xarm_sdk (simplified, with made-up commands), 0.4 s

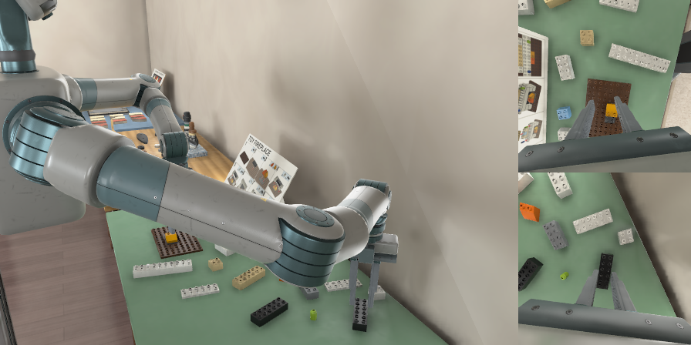R 657 -372 52, 0 0 -100, 72 -70 0, 29. L 416 161 72, 0 0 -100, -99 -12 0, 48. Base. Camera 19 -996 675, 47 81 -34, 86 -50 0
right.set_servo_cartesian([657.0, -372.2, 52.2, -179.8, 0.2, 45.7])
right.set_gripper_position(196)
left.set_servo_cartesian([415.7, 160.8, 71.8, -179.8, -0.1, -83.4])
left.set_gripper_position(316)
base.move(0.0, 0.0, 0.0)

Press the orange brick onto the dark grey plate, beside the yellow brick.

right.set_servo_cartesian([656.9, -372.0, 52.4, -179.9, 0.2, 45.7])
left.set_servo_cartesian([446.0, 108.6, 72.7, -180.0, 0.1, -62.4])
